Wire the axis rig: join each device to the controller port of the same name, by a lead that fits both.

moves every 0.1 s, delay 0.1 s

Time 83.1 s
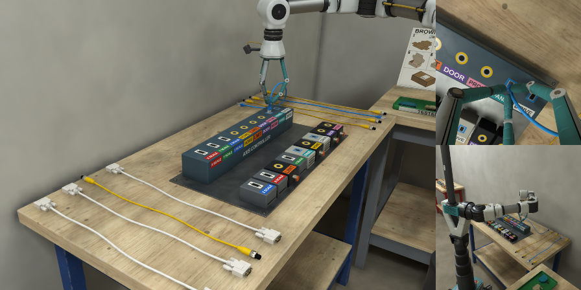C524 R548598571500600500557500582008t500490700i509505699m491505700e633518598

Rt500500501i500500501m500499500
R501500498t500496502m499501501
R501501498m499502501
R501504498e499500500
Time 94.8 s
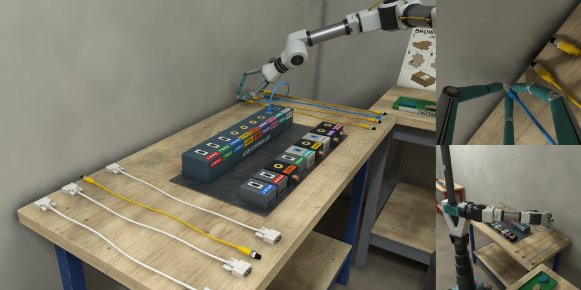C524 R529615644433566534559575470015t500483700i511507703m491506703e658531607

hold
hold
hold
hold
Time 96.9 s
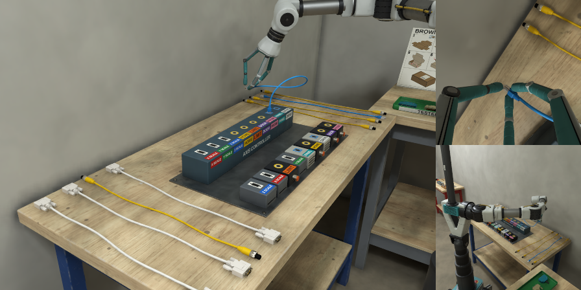C524 R535596616465592520579540453014t500483700i511506702m491507703e650521605

R514484424485503476500
R515494422486503478500
R516501422486503479500
R516505422486503479500
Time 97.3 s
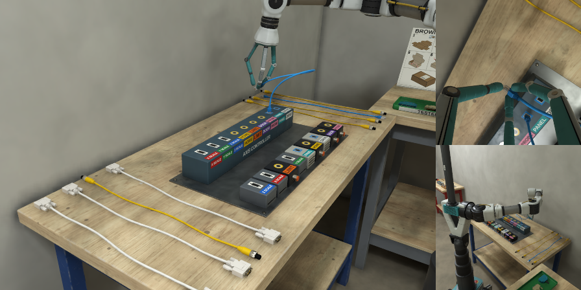C524 R541590592490599505583511446014t500483700i511506702m491507703e637518600

R516506422485503479500e463499480
R516507421485503479500e465502479
R516507422485504480500e467504479
R517507421484504480500
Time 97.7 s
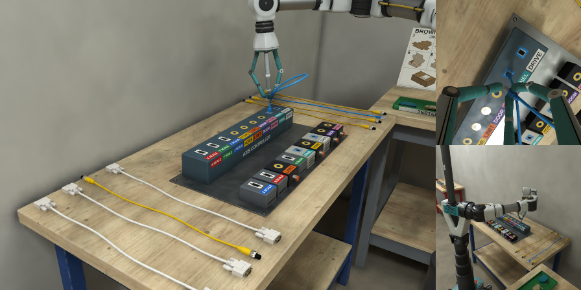C524 R547592567512599490581484444014t500483700i511505702m491507703e625518594

R517508422484504480500
R517509422484504480500
R517510423484503481500
R518511424484503482500
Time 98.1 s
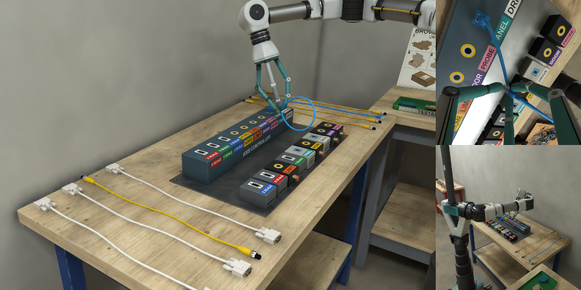C524 R553595541532591473572458445014t500483700i511505702m491507703e615522588

R516516432486503485500
R514522442489503488500
R510528459493502492500
R507529474
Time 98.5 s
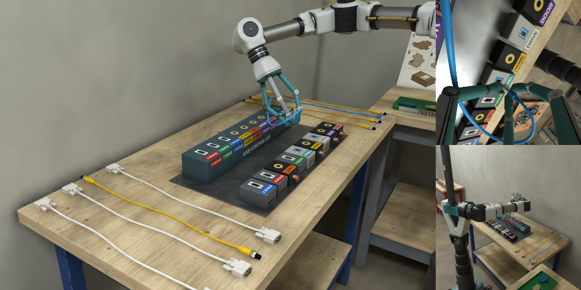C524 R559599519546579459562438451014t500483700i510507702m491506703e609531582

R504524486498501498500
R503517493
hold
hold
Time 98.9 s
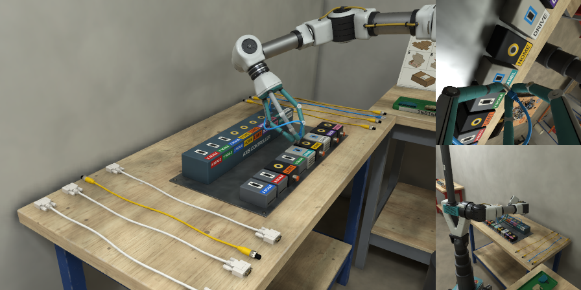C524 R561607512549575456558434453014t500483700i510507702m491506703e607537579

R501501499
hold
hold
hold
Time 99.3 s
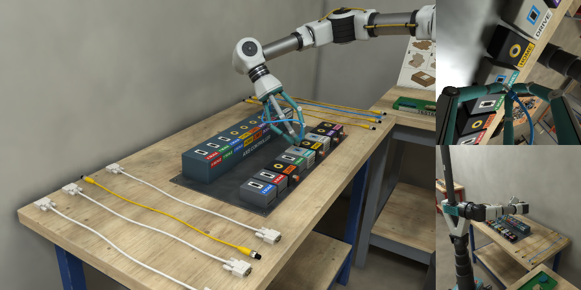C524 R561608512549575455558434452014t500483700i510507702m491506703e607537579

hold
hold
R501499500
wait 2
R501500501497501500500
R501502501494501500500
R502504503490503500500
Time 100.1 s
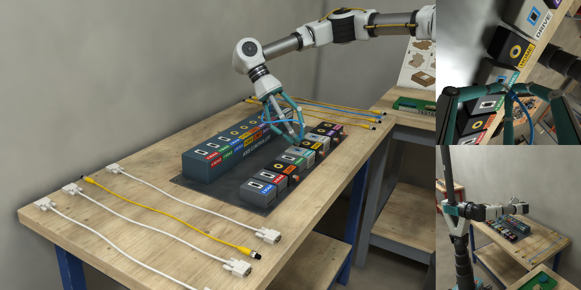C524 R561608512548575455558434453014t500483700i510507702m491506703e607537579

R502506503487503500500
R502506503487504500500
R502507503488504500500
R502506502
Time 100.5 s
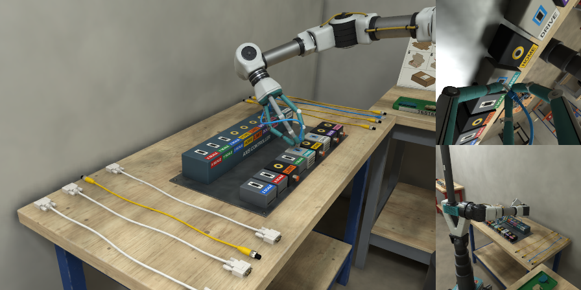C524 R561609513547569445557429459014t500483700i510507702m491506703e610542582

R501504500495501501500
hold
R501501499499500500500
hold
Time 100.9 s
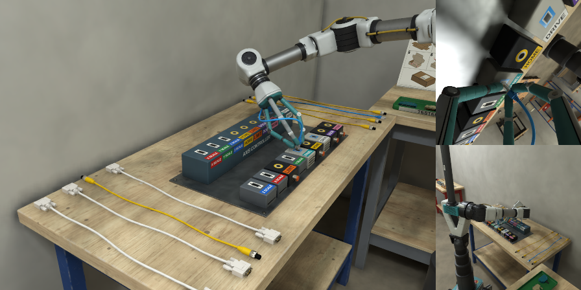C524 R561611513546565439556426463014t500483700i510507702m491506703e612545583

hold
hold
R500498498500497500500
R500498497500493500500
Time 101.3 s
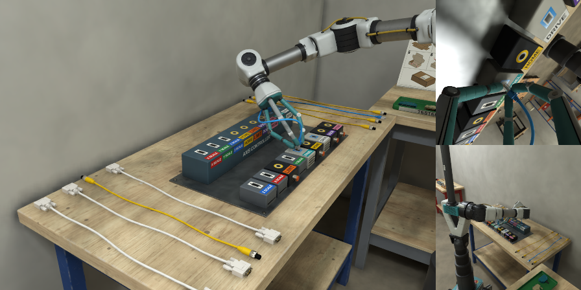C524 R561611513546564439556426463014t500483700i510507702m491506703e612545583

R499499497500491501500
R499501496500491501500
R499502498
R500503498
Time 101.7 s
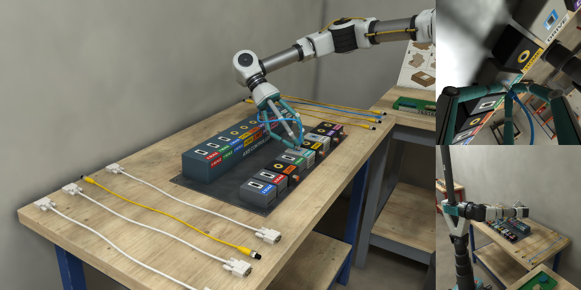C524 R561611513550565442559426468014t500483700i510507702m491506703e609545580

hold
hold
hold
R501502499
R501503499t500497501
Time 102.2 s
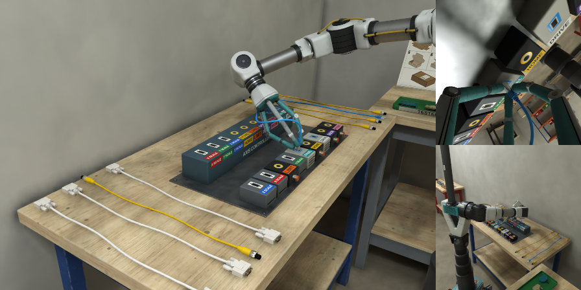C524 R560612513551565443560426470013t500485699i510507702m491506703e608545578

R501504499502500502500m504500499
R501504499505501504500
R503502499509502509500i496497499e509485513
R504500498513503513500
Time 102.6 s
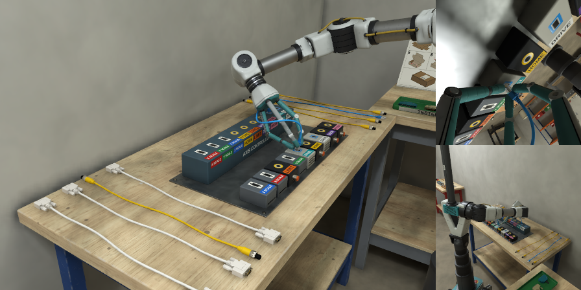C524 R560613513549567445562428468013t500488699i510509702m491508703e608545579

R505497498515504516500
R506496497516504518500
R506496497516504519500
R506496496516504520500
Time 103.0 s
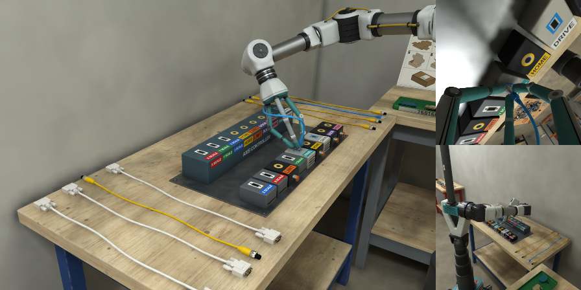C524 R561613513535582455571445456013t500487699i510508702m490508703e613538585

R506496496516505520500t500496501
R506496496516505520500t500497501
R506496495516505520500t500499500m505498499
R507496495515504520500t500498500i495498499
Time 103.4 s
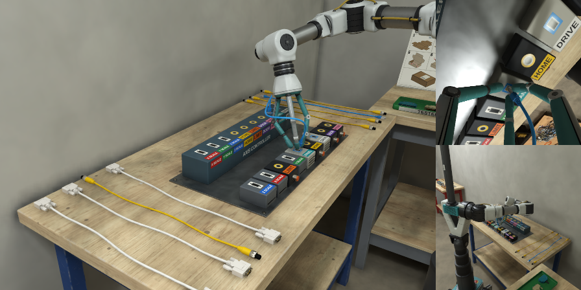C524 R561613513515594469577469444015t500483700i510507702m490508703e618531590

R507497495514504520500i494499500m505497498
R506498495512503518500
R505500496509503514500
R503501497
